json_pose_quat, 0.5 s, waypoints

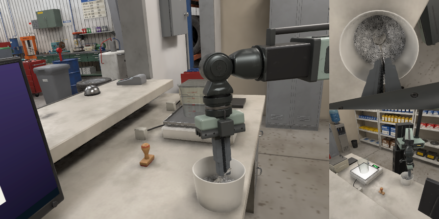R 627 -154 101, 1 12 -99, -99 15 0, 6. Camera 939 319 450, -32 -90 -30, -93 36 -9
{"arm": {"position": [0.627, -0.154, 0.101], "rotation": [0.045, -0.651, 0.756, 0.041], "gripper": 0.006}}

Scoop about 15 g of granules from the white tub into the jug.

{"arm": {"position": [0.627, -0.148, 0.107], "rotation": [-0.094, -0.647, 0.753, -0.075], "gripper": 0.000}}
